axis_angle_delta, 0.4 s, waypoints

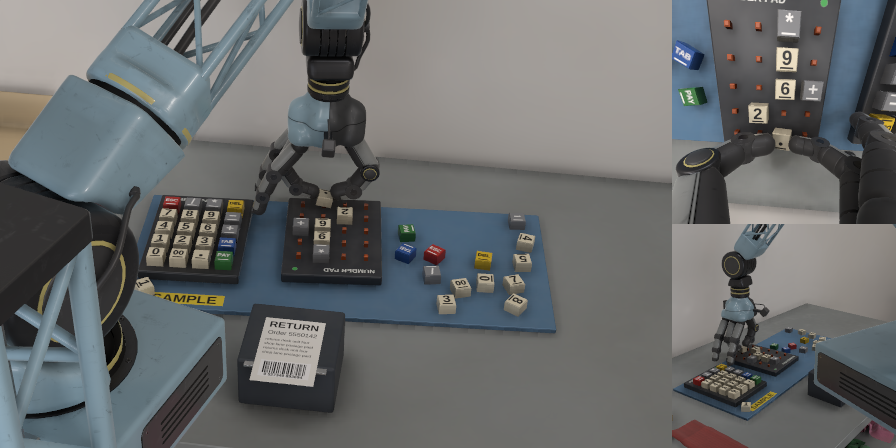R 760 44 48, -2 2 -100, -39 92 2, 15, tips 0 -23 159, 30 94 176, 0 16 161, -30 94 176. Camera -520 -524 998, 75 32 -58, 41 -91 3

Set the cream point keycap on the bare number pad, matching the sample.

position: 0.0 0.0 -0.4; rotation: -0.18 -0.94 -0.30 0.1; gripper: 0.0; thumb: 0.0 0.5 -0.2; index: 0.0 0.0 0.0; middle: 0.0 -0.7 -0.3; ring: 0.0 0.0 0.0
